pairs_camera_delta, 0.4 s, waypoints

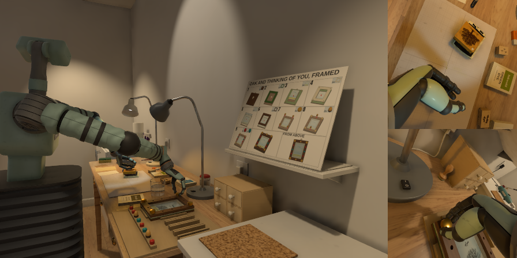R -72 295 1134, 1 100 9, 86 4 -51, 20, tips 14 21 105, 18 54 106, 4 54 106. L -355 212 1411, 88 39 27, 46 -83 -31, 13, tips 10 -16 105, 17 -43 105, 3 -42 105. Base. Camera 445, -1 -100 -9

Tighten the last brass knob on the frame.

R: position x=+0 y=-13 z=-2 rotation rx=-0.4 ry=-37.8 rz=-3.2 grip=+10 thumb thumb_x=-1 thumb_y=-3 thumb_z=+0 index index_x=+0 index_y=+7 index_z=-1 middle middle_x=+0 middle_y=+6 middle_z=+0 | L: position x=+1 y=+0 z=+0 rotation rx=+0.2 ry=+0.0 rz=-0.1 grip=-1 thumb thumb_x=+0 thumb_y=+0 thumb_z=+0 index index_x=+0 index_y=+1 index_z=+0 middle middle_x=+0 middle_y=+1 middle_z=+0 | base forward=+0 left=+0 turn_left=-0.1
